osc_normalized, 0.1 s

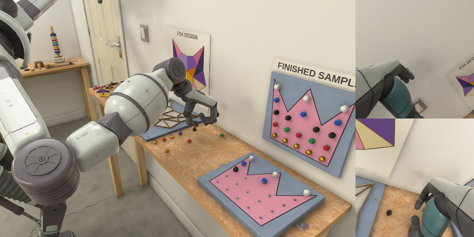R 687 -450 890, 0 -1 -100, 97 -26 0, 7, tips 24 38 134, 26 78 135, 9 54 93. L 561 94 1345, 36 4 -93, -93 1 -36, 119, tips 22 14 152, 30 -130 154, 6 -130 154. Base. Camera 249 -1147 1346, 39 80 -46, 89 -45 -3

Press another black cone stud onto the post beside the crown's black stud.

[0.013, 0.089, -0.014, -0.003, -0.004, 0.045, 0.88, 0.000, 0.000, 0.000, 0.000, 0.000, 0.000, 0.000, 0.000, 0.000, 0.000, 0.000, 0.000, 0.000, 0.000, 0.000, -1.00, 0.000, 0.000, 0.000, 0.000, 0.000, 0.000, 0.000, 0.000, 0.000, 0.000, 0.000, 0.000]
